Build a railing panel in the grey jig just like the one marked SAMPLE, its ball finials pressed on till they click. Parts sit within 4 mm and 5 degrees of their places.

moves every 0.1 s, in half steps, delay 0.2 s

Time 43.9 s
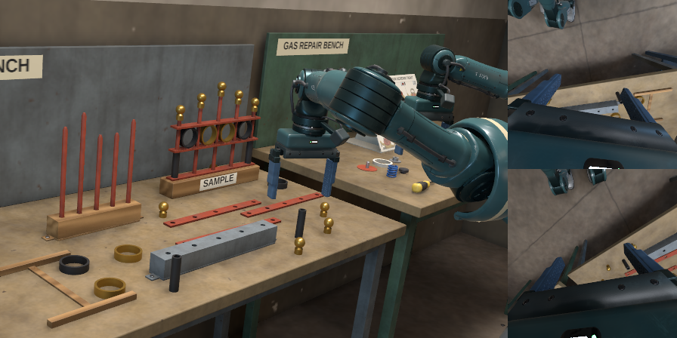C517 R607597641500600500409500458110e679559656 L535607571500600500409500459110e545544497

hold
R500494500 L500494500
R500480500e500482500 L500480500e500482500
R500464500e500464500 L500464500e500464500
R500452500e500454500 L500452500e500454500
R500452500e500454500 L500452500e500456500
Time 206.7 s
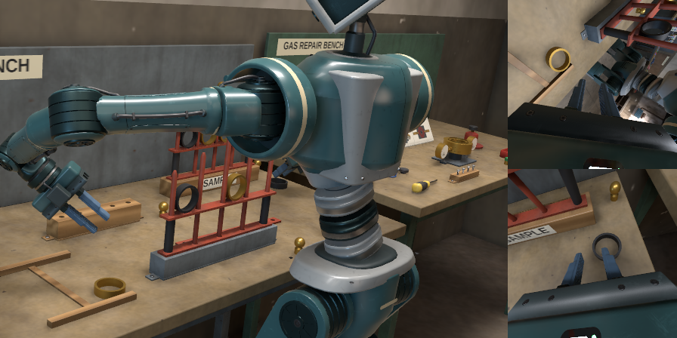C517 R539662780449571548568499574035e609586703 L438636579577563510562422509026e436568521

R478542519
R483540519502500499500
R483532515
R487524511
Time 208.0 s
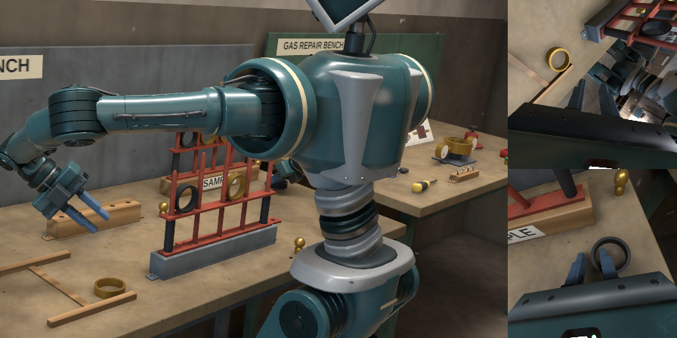C517 R533673785449571548567499574018e594598701 L438636579577563510562422509026e436568521

hold
hold
hold
R497478499497498499500
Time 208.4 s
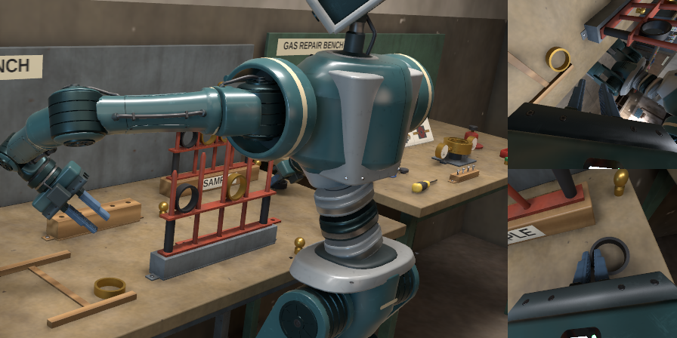C517 R533673785449571548567499574009e594598701 L438636579577563510562422509026e436568521

R497456493493496499500
R494444469483490497500
R488446439471482494500
R484450415461474492500
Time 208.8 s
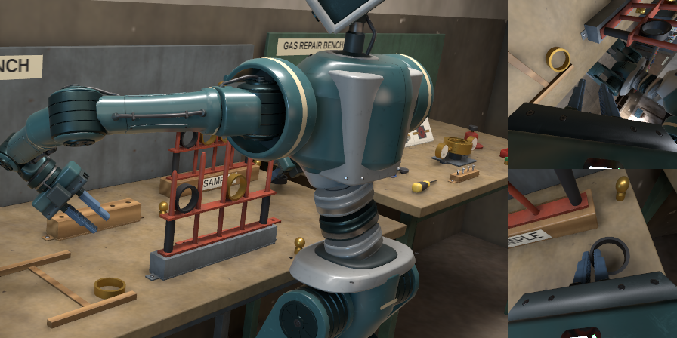C517 R532666782448575541564503576009e598592703 L438636579577563510562422509026e436568521

R479452397456472492500
R478456389456472492500
R477460387456472492500
R477462387456472492500
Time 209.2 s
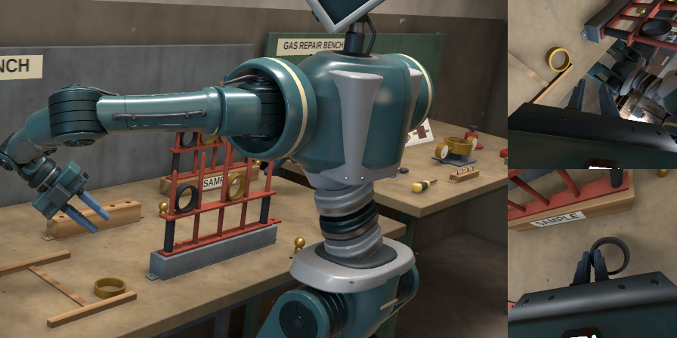C517 R528656762447585507550524583009e604585705 L438636579577563510562422509026e436568521

R475464388456474492500e487486504
R474464386458474491500
R474466386459474493500
R476466385459474493500
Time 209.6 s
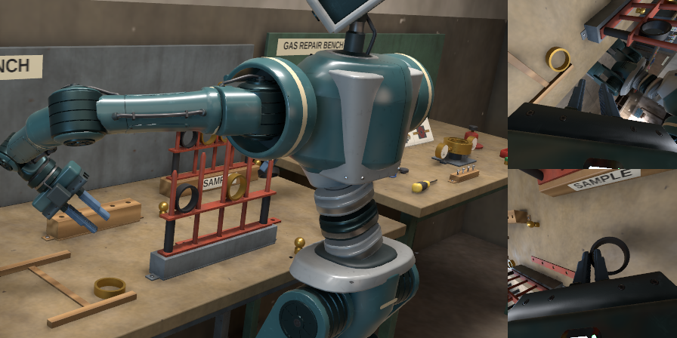C517 R523648739454584472537547580009e602582706 L438636579577563510562422509026e436567521

R475466388459476493500
R473466389462476494500
R473466389462476494500
R476464390461476492500
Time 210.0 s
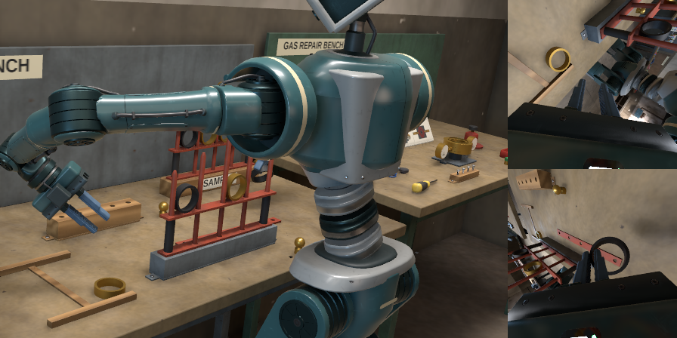C517 R517642715466573441527568569009e596584706 L438636579577563510562422509026e436568521

R477464391461476492500
R477464391462476494500
R478462393459474493500
R478456395458474491500
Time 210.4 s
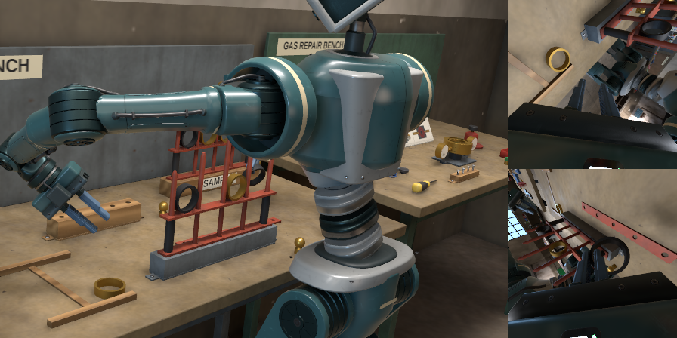C517 R511634691481554418520584551009e588588706 L438636579577563509562422509026e436568521

R479454401458474491500e445522487
R486456416463478493500e452518488
R489462435469482495500e461516488
R494478461480488496500e475512490
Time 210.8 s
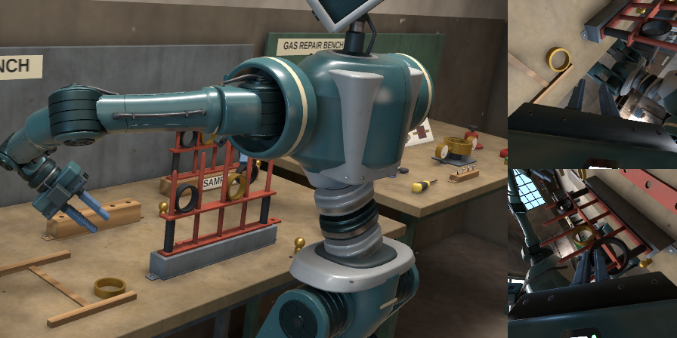C517 R506625670500528404517595527009e577592703 L438636579577563510562422509026e436568521

R497490484492494497500
R500496496
R500500500498500501500
R500500500
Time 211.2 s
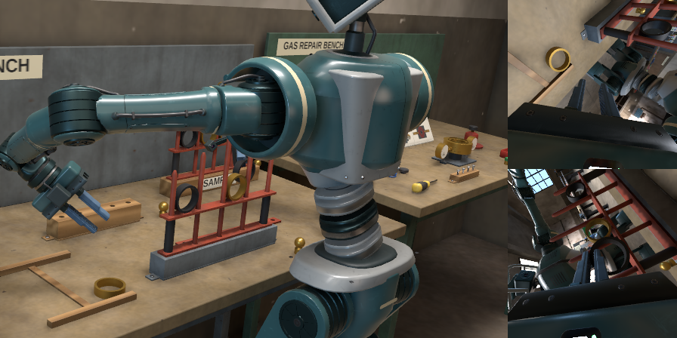C517 R505622665506519402517597520008e573594702 L438636579577563510562422509026e436568521

hold
hold
hold
R515504489500498500500
R526510476501494502500
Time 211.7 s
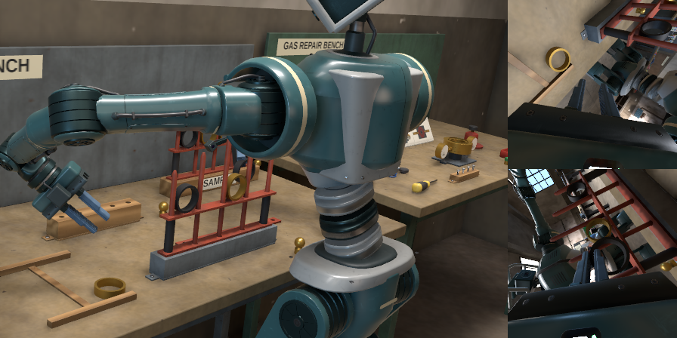C517 R505622665506518402517597519008e573594702 L438636579577563510562422509026e436568521

R530510475
R526506476500498500500
R527504478
R524502480
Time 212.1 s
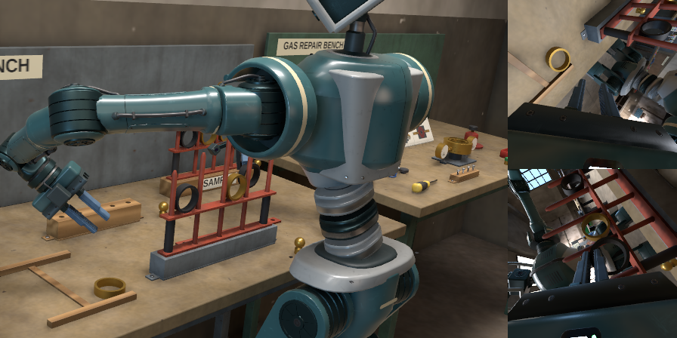C517 R510623661508519402516597520008e577595702 L438636579577563510562422509026e436568521

R517506485
R507510492
R504508498
hold
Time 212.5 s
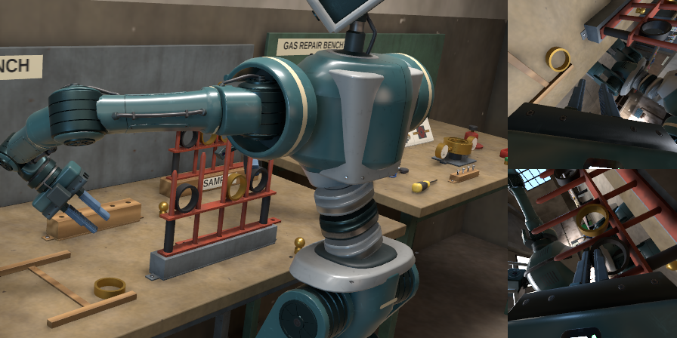C517 R515625656508519402516597520008e582596702 L438636579577563510562422509026e436568521

hold
R500500500502500499518
hold
hold
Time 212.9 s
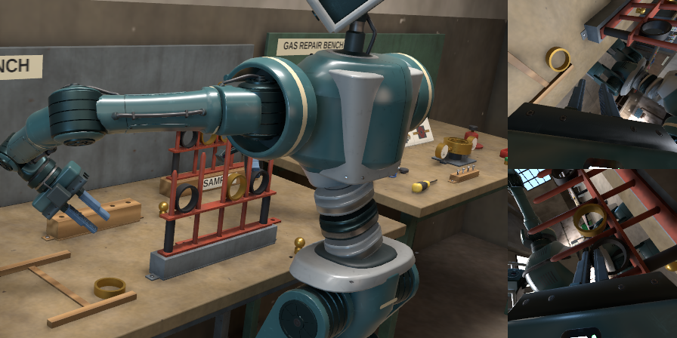C517 R515625656508519402516597520010e582596702 L438636579577563510562422509026e436568521

hold
hold
hold
hold
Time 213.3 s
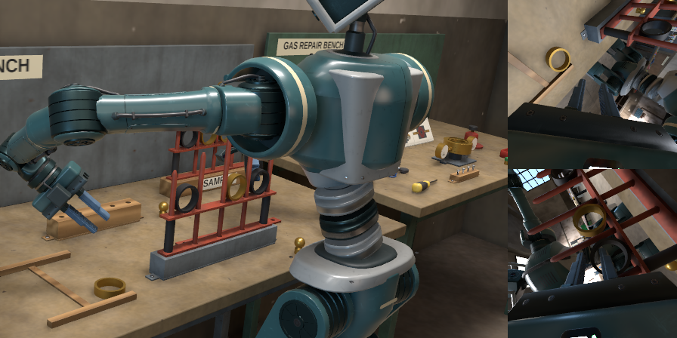C517 R515625656508519402516597520026e582596702 L438636579577563510562422509026e436568521

hold
R498496528 L501514497511512499508
R496490555 L503528496521526499500
R494488567501500502500 L506536495530536497500
R498490565505500502500 L508536494534542497500
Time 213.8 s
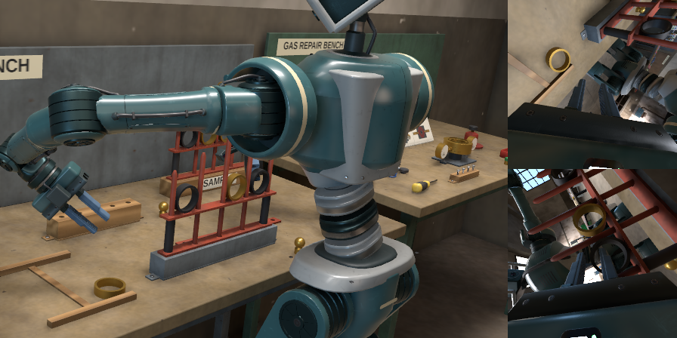C517 R515625660508519402516597520026e581595702 L438638578578562508562422501032e436569523

R511498559519500507500 L510532493536544496500
R522508551534502510500 L510530493536544496500
R535518545543502515500 L510528493537544498500e494512525
R542522542548502517500 L508524494537544498500
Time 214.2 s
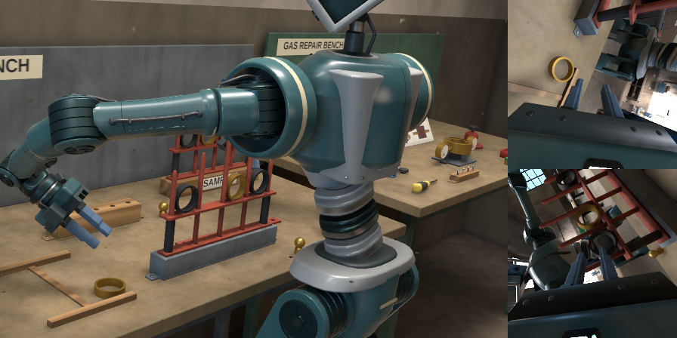C517 R516624674507529404513595529026e583590705 L440645577581559499555424464034e435574528

R548526546551502518500 L506520495535544499500
R551528555550502516500 L505520496534544497500
R550528571543502515500 L500518496536544496500
R542530588537502513500 L496520497536544496500
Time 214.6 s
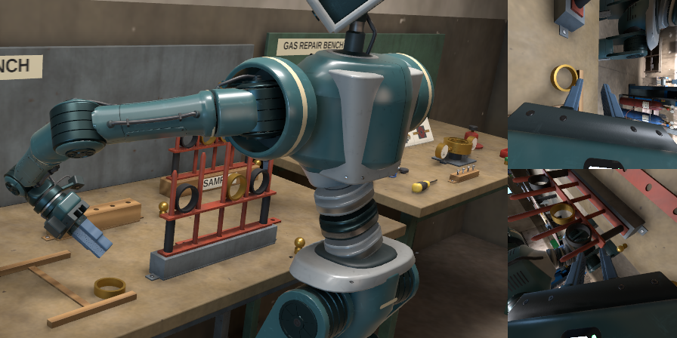C517 R526628683501561421504579561026e598582706 L441650576579560488536438430034e434577533

R536534598536502511500 L495518498536544496500
R530534599539502512500 L493518499536544496500
R525530585537502513500 L488518499537544498500
R520524566535502512500 L486516498537544498500
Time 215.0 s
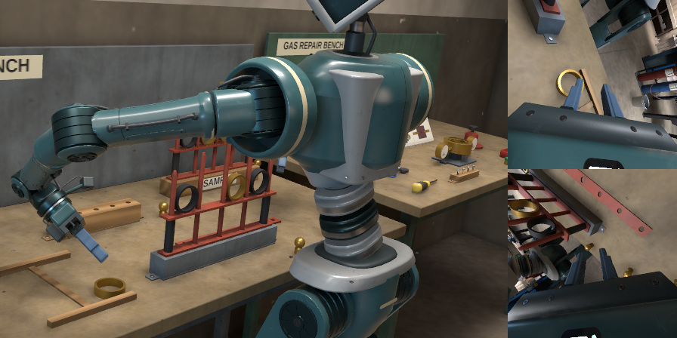C517 R535635702493581442499558581026e608578705 L441654575576562478507459409034e434579536

R513514536521500508500 L484516499536544496500
R503504512508500503500 L482518500534544497500
L481518502532540498500
L483514502528534498500
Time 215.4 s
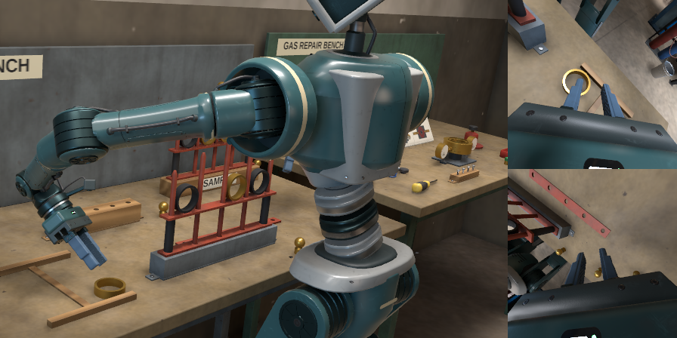C517 R539639714487590459496540591026e613577704 L437658575569567472475485404034e434581538

L489508501517522498500
hold
R500500500 L498502501503502501500
hold
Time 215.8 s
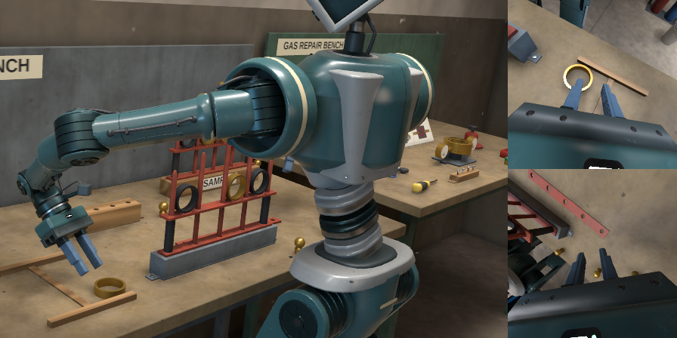C517 R539639714487591460496540591026e612577704 L435660575563571470456501410034e435582539

L500500500500500500500
hold
hold
L513516494
L523534489e503506496
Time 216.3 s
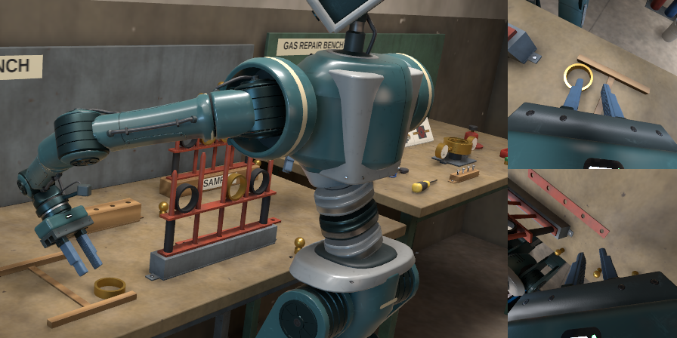C517 R539639714487591460496540591026e612577704 L434661576563571470455502411034e434582539

L528540484
L527538487
L522532490
L514524493
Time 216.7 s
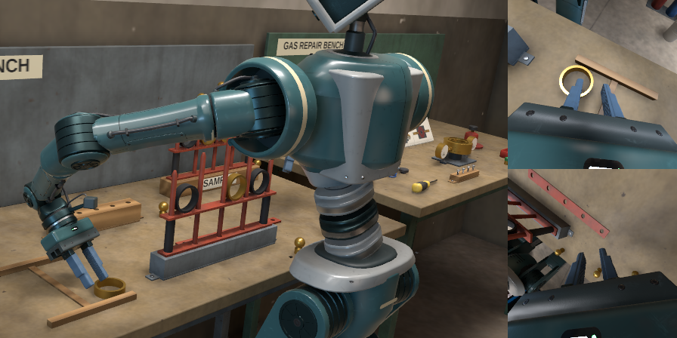C517 R539639714487591460496540591026e612576704 L440668573563571470455502411034e435584538

L507512497
hold
hold
L500500500498500501466
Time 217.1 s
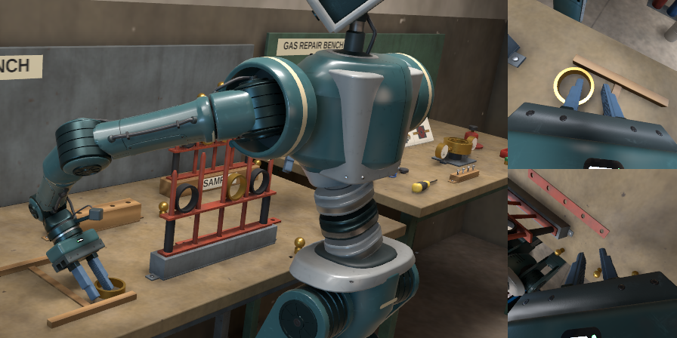C517 R539639714487591460496540591026e612576704 L442671572563571470455502411034e436585538

hold
hold
hold
hold
hold
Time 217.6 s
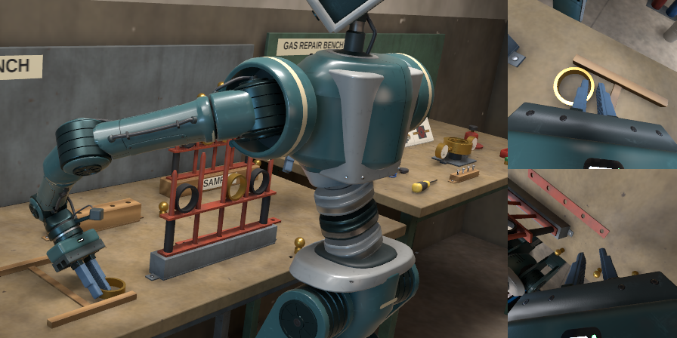C517 R539639714487591460496540591026e612576704 L442671572563571469455501411009e436585538

hold
hold
L502478499499500498500
L508454498496496500500
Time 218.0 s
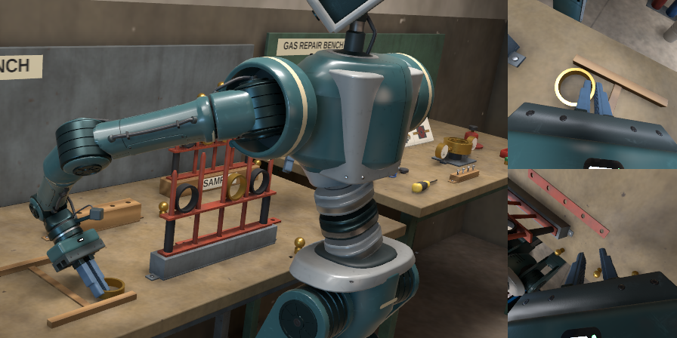C517 R539639714487591460496540591026e612576704 L442671572563571469455501411008e436585538

L530436497488490499500
L551426495480486496500
L565418498474482497500
L572412501468478498500
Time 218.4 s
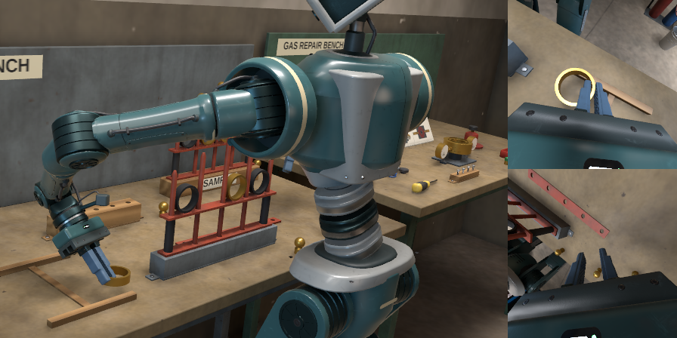C517 R539639714487591460496540591026e612576704 L448659571565568467461493408008e435579532

L571406506462472496500e498468483
L566404513457470494500
L558404519455468495500
L549406523454468496500
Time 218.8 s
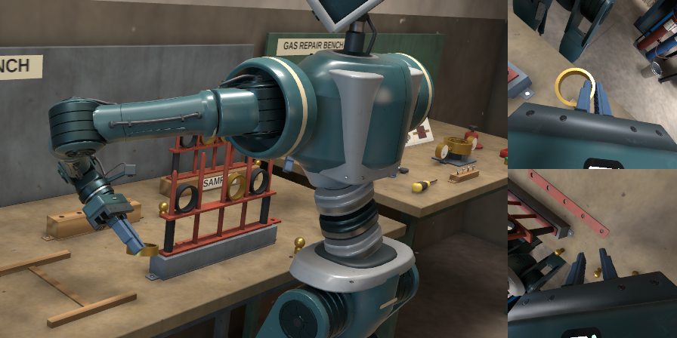C517 R539639714487591459496540591026e612577704 L463640572573558463478469408008e435573527

L542410528454466496500
L534414535454466496500
L526418536454466496500e494474512
Re499490503 L519420540454468496500
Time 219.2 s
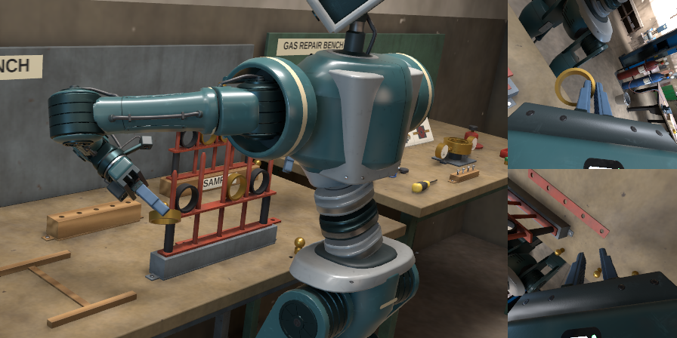C517 R539639714487591460496540591026e612577704 L472620577583543465498439420008e435569528

L514424544454466496500
L512430548454466496500
L506434550454466496500
L501438553454468496500
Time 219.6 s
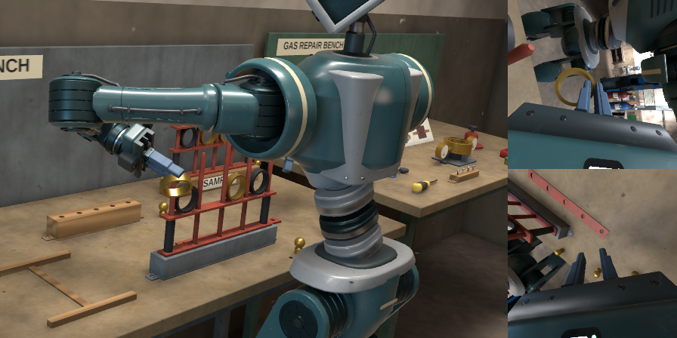C517 R539639714487591460496540591026e612575704 L476604586592530474513416447008e434564530

L498442556454468496500
L496446562454466496500
L493454568454466497500
L491462573454466497500e496476529
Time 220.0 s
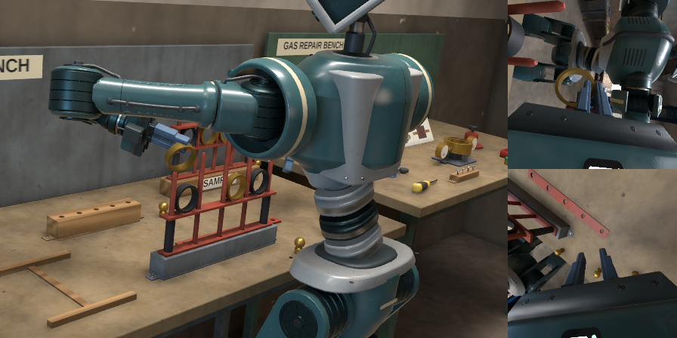C517 R539639714487591460496540591026e612575704 L476591598597521488519403483008e433560534

L488474581454468496500e495478540
L488486590454468497500e496482546
L492514595462472498500e495496560
L498540592472480498500e497508572
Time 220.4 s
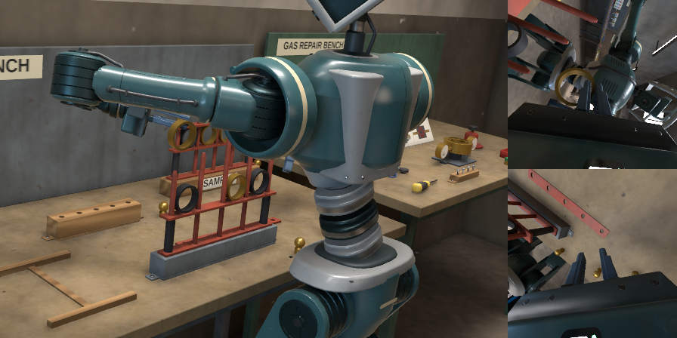C517 R539639714487591460496540591026e612575704 L474585616598517505516404521008e432555542

L508566581486490498500
L518582569498498501500
L528594553510504502500
L532598540516510501500
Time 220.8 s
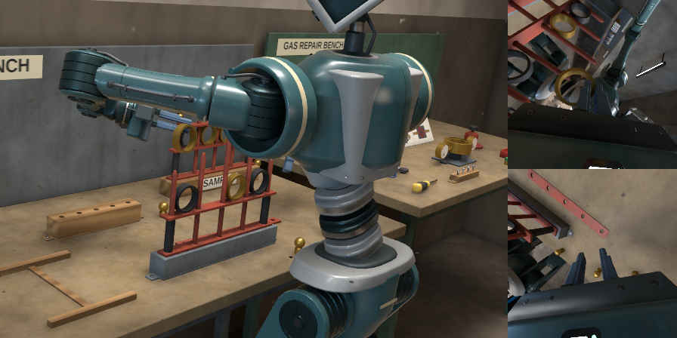C517 R539639714487591460496540591026e612575704 L475597633598517511513407534008e432561558

L534594528519512502500
L530582521519512502500e520550550
L520552510512508501500e514528533
L511522504504504500500
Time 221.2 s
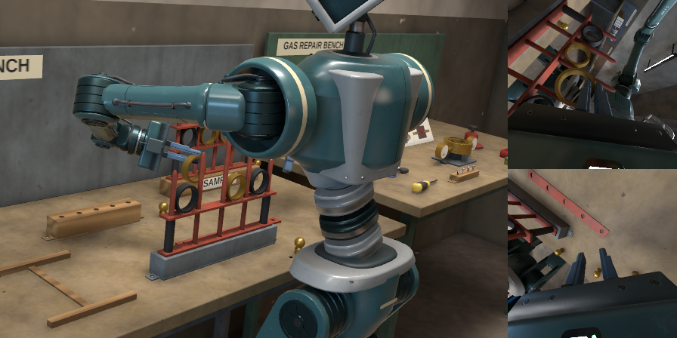C517 R539639714487591460496540591026e612575704 L482617641598517506515404521008e436573571

L503506501
L500502500
hold
hold
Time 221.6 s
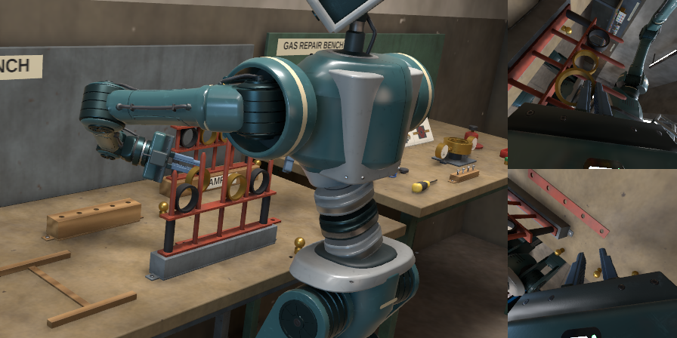C517 R539639714487591460496540591026e612575704 L483620641598517504516403519008e437575573

hold
L513504489503502501500
L527508478504504503500
L532508474
L526506476
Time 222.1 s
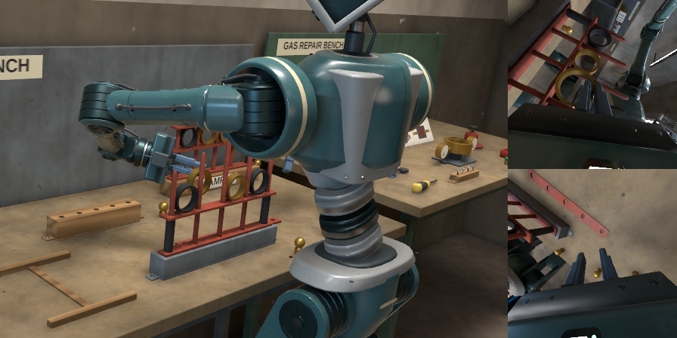C517 R539639714487591460496540591026e612575704 L486621639598518503517403517008e436575572

L525504477
L523504478
L515506486
L508510494
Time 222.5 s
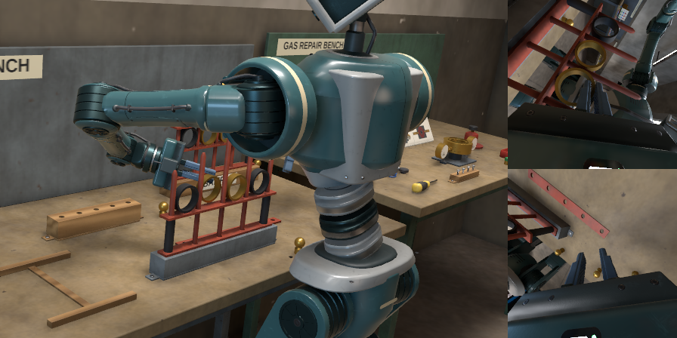C517 R539639714487591460496540591026e612575704 L491622634598518503518403517008e435575567

hold
L502502499
L502502499501500502500
hold
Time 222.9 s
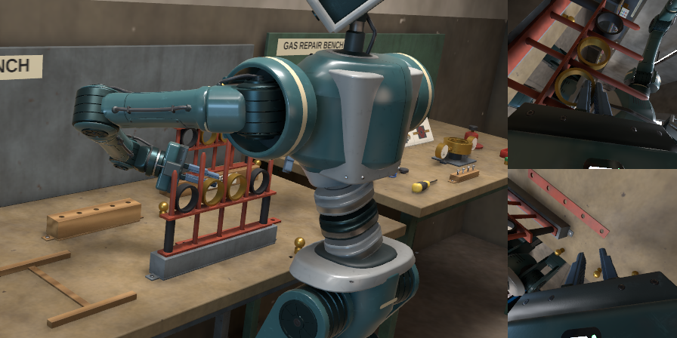C517 R539639714487591460496540591026e612575704 L492623633598518503517403517008e435576567

hold
L500502500500500500518
hold
hold
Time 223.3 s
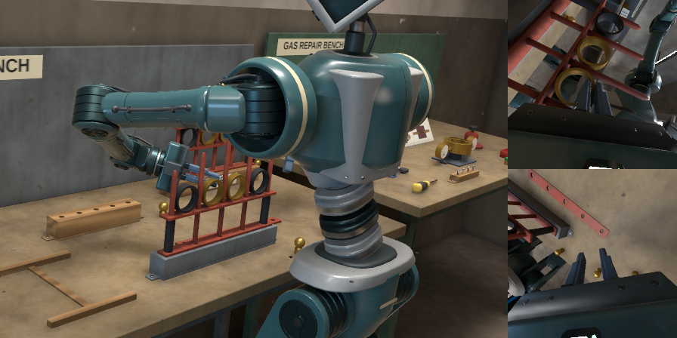C517 R539639714487591460496540591026e612575704 L493623633598519503518403517009e435575567

hold
hold
hold
R481514478505490502526 L471494499
R460530455510480506500 L441488497
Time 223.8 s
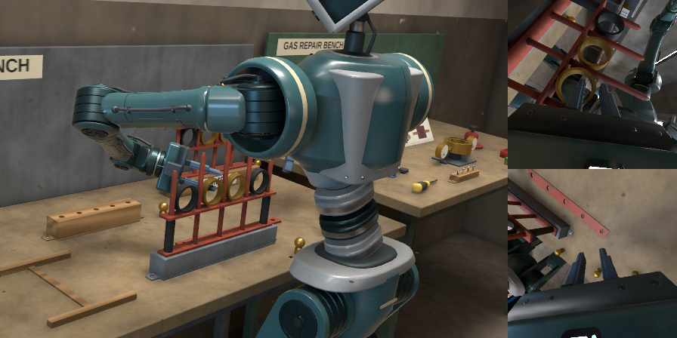C517 R539639714487591460496540591026e612575704 L493623633598519503518403517026e435576567

R444542438515468513500 L424488494
R439546432521460516500 L424488490502500504500e497484493
R435546429522454518500 L420488472503500510500e492474479
R435546429522452518500 L417488451503500516500e488468461
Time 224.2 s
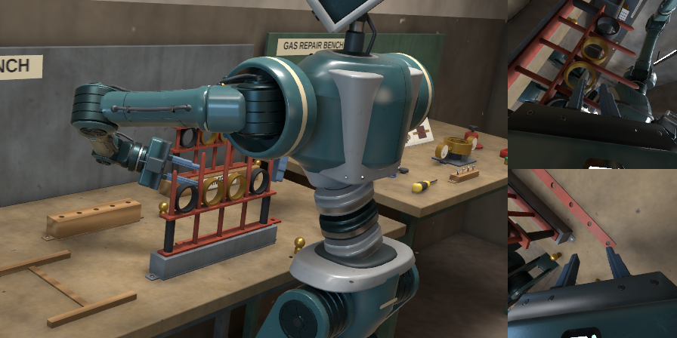C517 R528647702488594467473529592052e606580705 L478621632598520503519403517026e434574565

R435546429524452517500 L417490433503500521500e488464439
R436544431522454518500 L422490426504500522500e491464431
R443538441519462516500 L428492419505500524500e494466427
R455532453514472511500 L431494416503500525500e499464428
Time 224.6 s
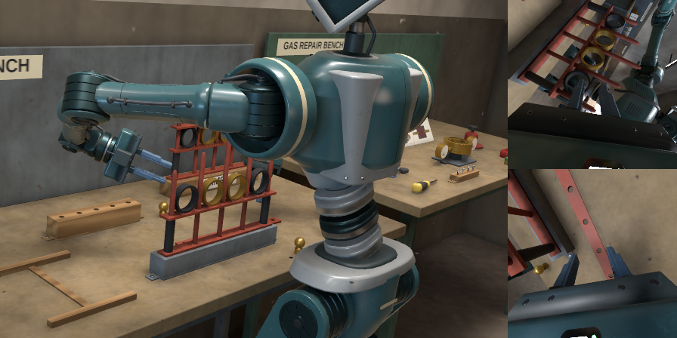C517 R513657688486597479439508579052e594587706 L461619619594534505533406514026e432566554

R475518472507484505500 L431494416503500525500
R490506489 L432492417505500524500
R497502499501500502500 L432492417505500524500
L432492419504500522500
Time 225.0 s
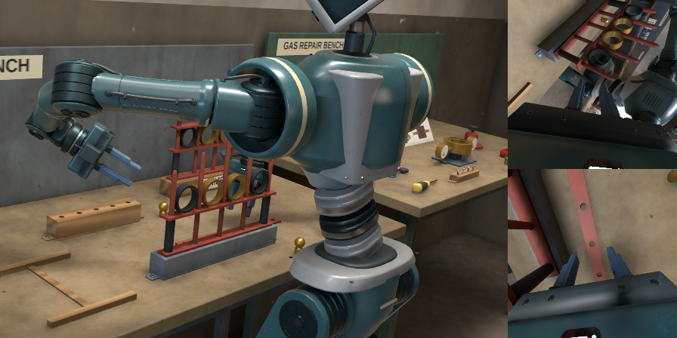C517 R507662681484597483429501570052e587590705 L445617602586550507549414511026e432560538

R500500500 L439492427502500519500
L449494445502500514500e509486469
L470496470
hold
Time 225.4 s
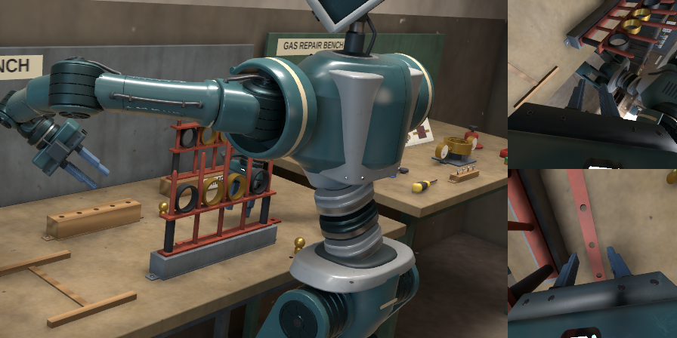C517 R507662681483597483429500570052e588590705 L432616587578562510561421509026e434557527

hold
L500500500
R500502500
R500518500
R503538501
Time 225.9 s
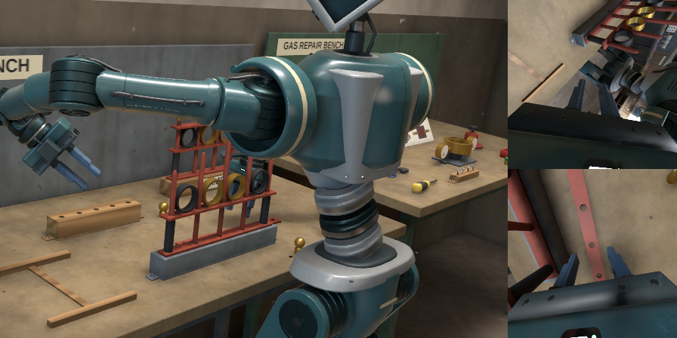C517 R507662681483597483429500570052e588590705 L431616585578562509562422508026e435557527

R503546501
R502546499
R499538498500498500500
R500528500
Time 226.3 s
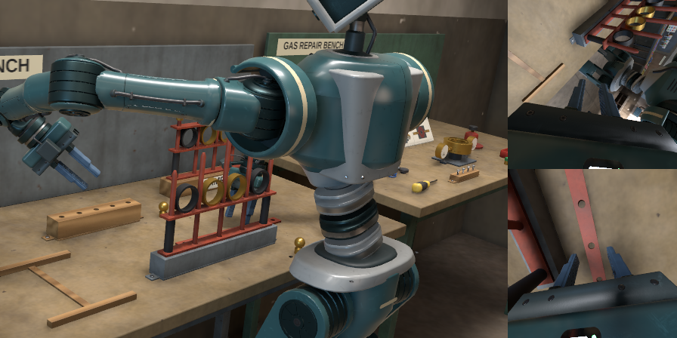C517 R507669681483597483429500570052e587594703 L431616585578562509562422508026e435557527

R500512500
R500504500
hold
hold
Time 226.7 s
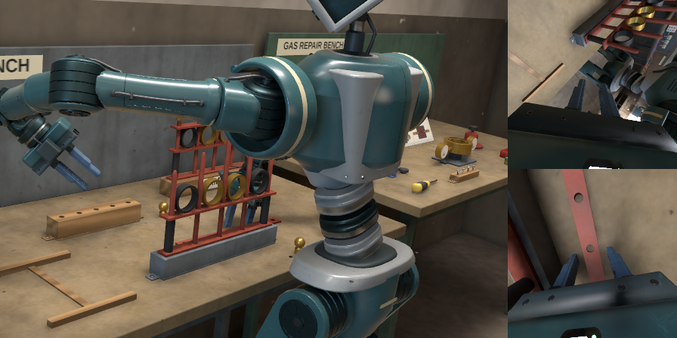C517 R507674681483597483428500570052e586595702 L431616585578562509562422508026e435557527

R500500500500500500460
R500500500500500500460
R500500500500500500460
R500500500500500500460
R500500500500500500465
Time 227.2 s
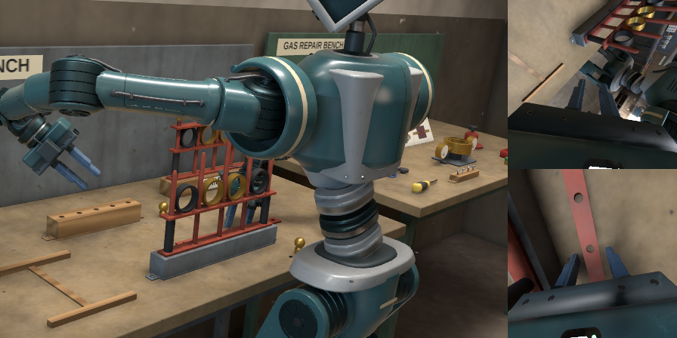C517 R507674681483597483428500570039e586596702 L431616585578562509562422508026e435557527

hold
hold
hold
R497476499
R492450497
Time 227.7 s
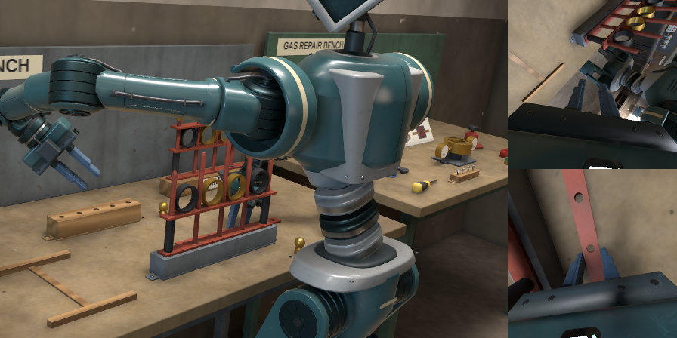C517 R507674681483597483428500570030e586596702 L431616585578562509562422508026e435557527

R471428494 L500500500
R455416489
R442410481
R438410477
